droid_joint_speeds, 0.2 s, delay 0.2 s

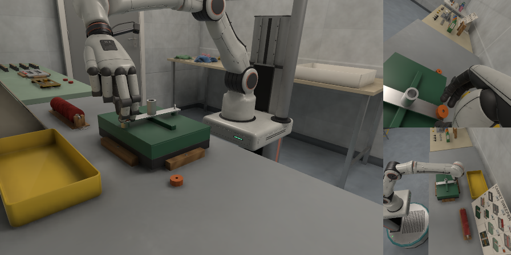R joints 4 32 67 10 93 -117, 697 93 938, -2 0 -100, 21 98 0, 42, tips 22 35 177, 34 98 178, 9 97 177, -14 59 85, -31 57 77. Torso joints 362. Camera 1016 686 1145, -65 -67 -35, -73 68 4

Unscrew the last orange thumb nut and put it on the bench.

[-0.15, -0.45, 0.62, 0.02, -1.15, 1.63, 0.69, 0.000, 0.000, 0.000, 0.000, 0.000, 0.000, 0.000, 0.000, 0.000, 0.000, -0.001, 0.006, -0.003, 0.001, 0.005, 0.000]
